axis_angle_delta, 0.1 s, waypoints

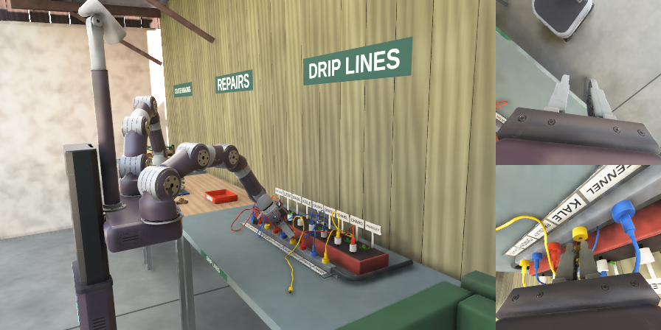R 636 -48 75, 52 -34 -79, 54 84 -1, 11. L 217 447 188, -11 -18 -98, -50 86 -10, 32. Base. Camera -213 -1299 636, 46 87 -17, 88 -47 -4

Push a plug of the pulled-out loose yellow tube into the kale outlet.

right position: 0.1 0.3 0.0; rotation: 0.91 0.31 -0.26 0.3; gripper: 0.0
left position: 0.0 0.0 0.0
base: -0.1 0.0 0.0
